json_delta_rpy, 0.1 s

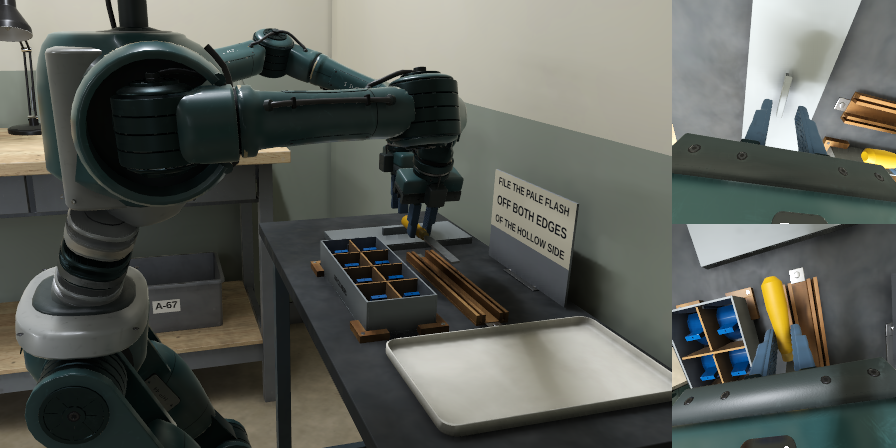R 505 87 87, 0 30 -95, 100 -1 -1, 19. L 540 276 80, 0 0 -100, 0 -100 0, 30. Base. Camera 42 -955 451, 27 92 -30, 96 -28 1

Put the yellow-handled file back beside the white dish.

{"right": {"position": {"x": -13.3, "y": -21.5, "z": 2.5}, "rotation": {"roll": 0.0, "pitch": 0.1, "yaw": 0.5}, "grip": 0.00}}
